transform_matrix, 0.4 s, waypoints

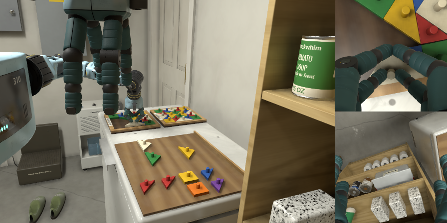R 406 -266 399, 0 0 -100, 0 100 0, 112, tips 19 -66 131, 19 66 131, -19 66 131, -19 -66 131. L 355 557 52, -6 42 -91, 99 14 0, 0, tips 19 9 130, 19 -5 130, -19 -12 131, -19 12 131. Base. Camera 474 -575 473, 4 95 -32, 100 -3 2
right matrix: -1.000 0.001 -0.001 0.406 0.001 1.000 0.000 -0.266 0.001 0.000 -1.000 0.399; gripper: 0.112; thumb: 0.019 -0.066 0.131; index: 0.019 0.066 0.131; middle: -0.019 0.066 0.131; ring: -0.019 -0.066 0.131
left matrix: -0.125 0.990 -0.061 0.355 0.897 0.139 0.420 0.557 0.424 -0.002 -0.905 0.052; gripper: 0.000; thumb: 0.019 0.009 0.130; index: 0.019 -0.005 0.130; middle: -0.019 -0.012 0.131; ring: -0.019 0.012 0.131
base: 0.000 0.000 0.000

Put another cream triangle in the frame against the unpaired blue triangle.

right matrix: -1.000 0.001 0.000 0.406 0.001 1.000 0.000 -0.266 0.000 0.000 -1.000 0.399
left matrix: -0.125 0.990 -0.060 0.357 0.897 0.138 0.420 0.556 0.424 -0.001 -0.906 0.043; thumb: 0.019 0.006 0.129; index: 0.019 -0.001 0.129; middle: -0.019 -0.007 0.130; ring: -0.019 0.008 0.129
